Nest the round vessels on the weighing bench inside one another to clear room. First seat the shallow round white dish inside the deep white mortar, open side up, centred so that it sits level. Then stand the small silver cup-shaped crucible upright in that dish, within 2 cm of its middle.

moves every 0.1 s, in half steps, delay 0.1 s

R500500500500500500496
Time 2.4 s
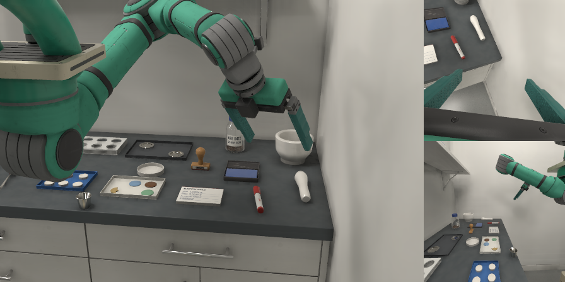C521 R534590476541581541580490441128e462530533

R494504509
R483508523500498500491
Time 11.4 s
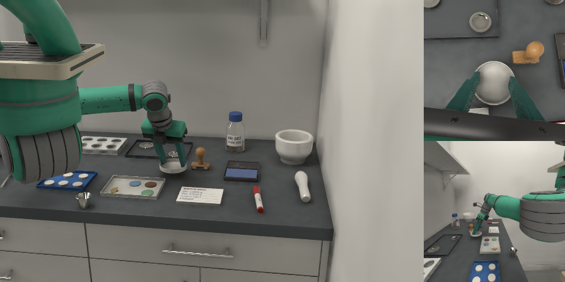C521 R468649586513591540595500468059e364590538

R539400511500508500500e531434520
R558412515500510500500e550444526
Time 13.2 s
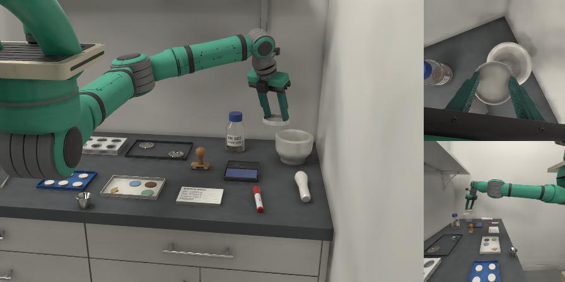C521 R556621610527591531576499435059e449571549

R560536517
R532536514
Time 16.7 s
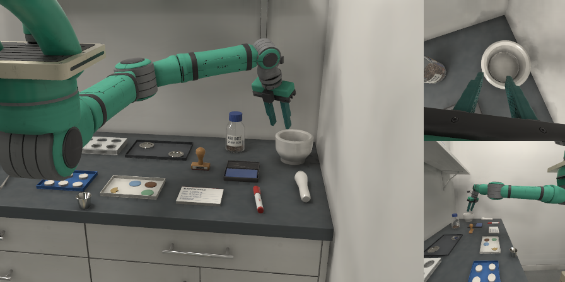C521 R554627606525590536581501441045e445574551

R399510455500466502503e417496511
R400508455500464502500e428496507
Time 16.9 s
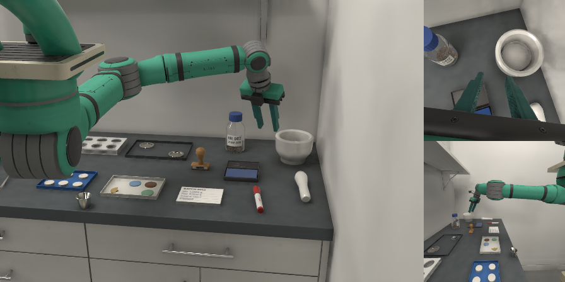C521 R543628601521590538587500450045e434573553

R402508457500462502505e434496504
R404508460500462502500e443496502
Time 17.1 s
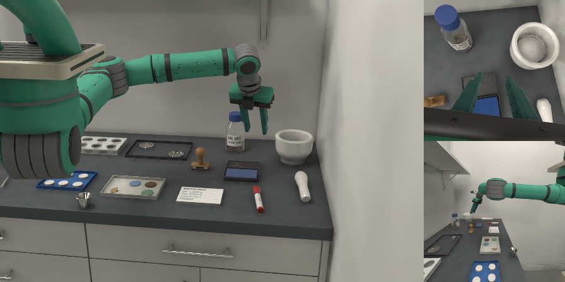C521 R533628596516590541593501462048e426573553

R408508461500462502505e449496501
R410508461500462502500e456496498
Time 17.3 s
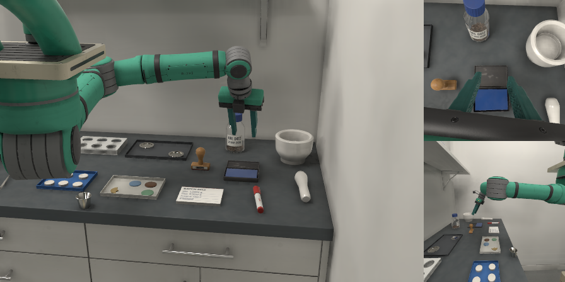C521 R522629592510589544597501476053e419573554

R413508464500462502504
R415506464498460502500
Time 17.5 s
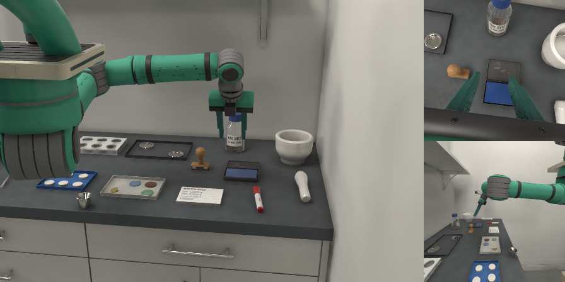C521 R513630587504589545599501489058e413572553

R417506462498460502505e468482496
R419506463500462502500e469450492
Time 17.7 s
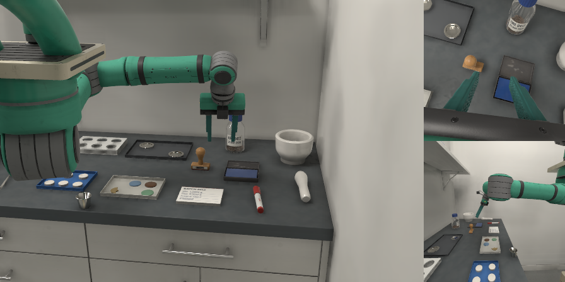C521 R504630583498589545600501504062e409573553

R419506463502462502505e470430488
R417506462500462502500e470430486
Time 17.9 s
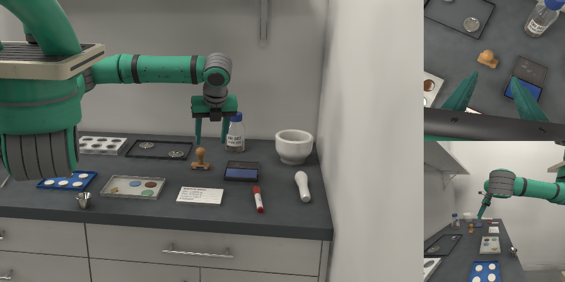C521 R495631579491589545598501518067e405568552

R417506462498462502503e468456488
R419506463500462502500e467476490
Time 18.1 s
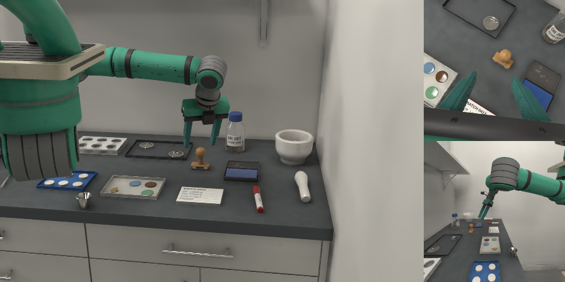C521 R487631575485589544595501531072e401560550

R418506460500462502500e470462486
R419504456500462502500e468460484
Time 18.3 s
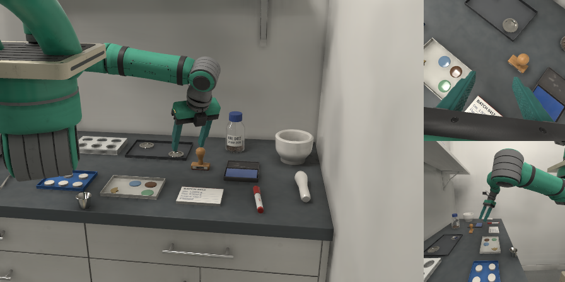C521 R478632571479589542590501544075e397558549

R417504456500460502500e462478485
R414506460500460502500e456494486
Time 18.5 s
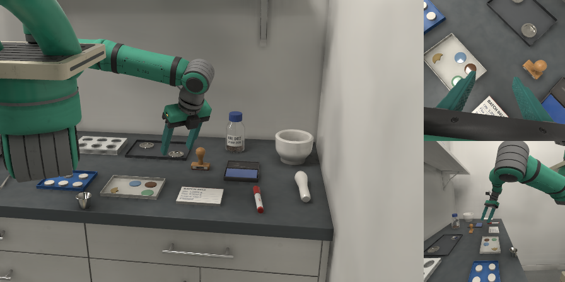C521 R472632567475588539585501553075e394553547

R410506461500462502500e448498484
R410508457500462502500e442500481
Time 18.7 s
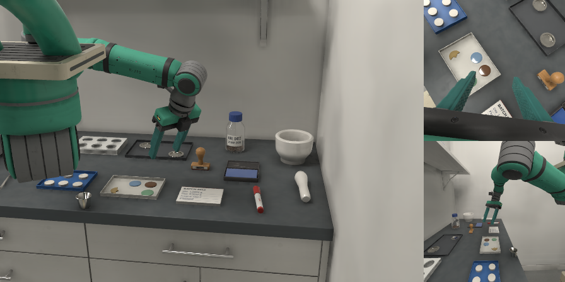C521 R460633561468588535574501567075e389552545

R407508452500462502500e444474471
R404508450500462500500e442454463
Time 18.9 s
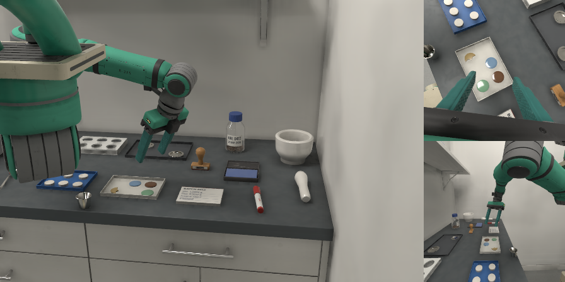C521 R450633557463588530564500577075e382552543

R400508447500462500500e434466459
R400514447500466502500e428490460
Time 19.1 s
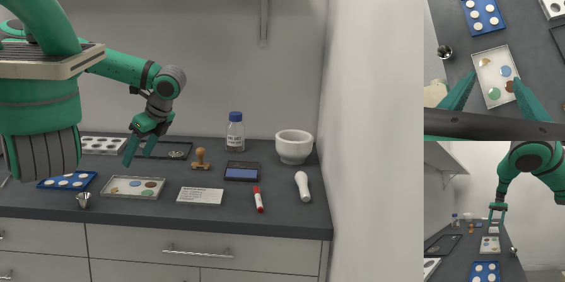C521 R440634552459588525552500585075e376547539

R404518450500470502500e426502460
R407522450500474500500e425506456
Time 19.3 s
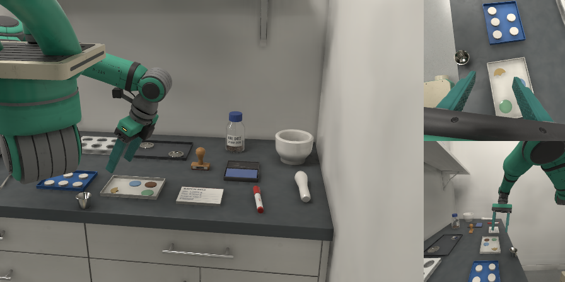C521 R429636546456588520541499591075e368546535

R417524456498480500500e431508455
R431522465
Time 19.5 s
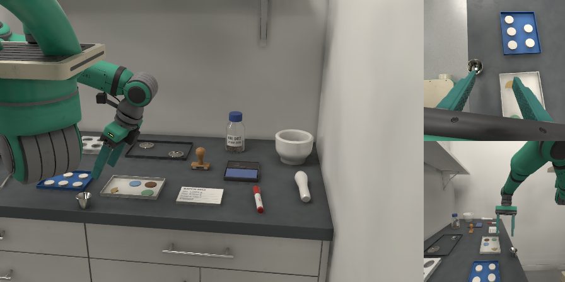C521 R419638540454588516531499595075e359546529

R447520476
R464514483500500502500
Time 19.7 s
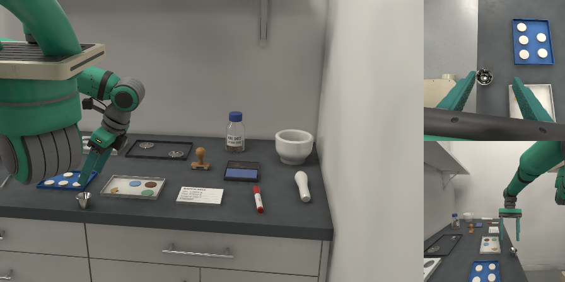C521 R413640537454588514528500596075e353547524

R479508490
R491504494
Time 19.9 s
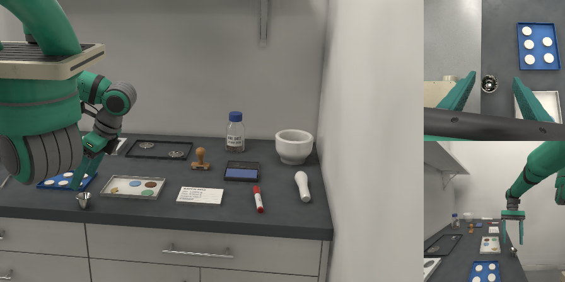C521 R407642534454588513528500596075e349548522

hold
hold
